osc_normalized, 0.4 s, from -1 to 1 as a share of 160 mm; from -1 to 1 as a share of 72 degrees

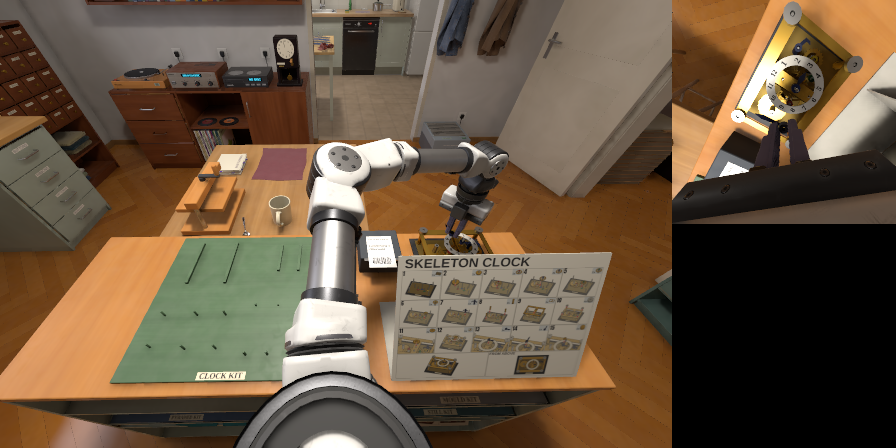R 731 -343 140, -1 0 -100, -71 -71 1, 13. Base. Camera 251 -2 662, 70 -2 -71, -3 -100 0

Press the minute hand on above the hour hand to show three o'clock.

[0.037, -0.245, -0.074, -0.004, -0.004, -0.075, 1.00, 0.000, 0.000, 0.000]
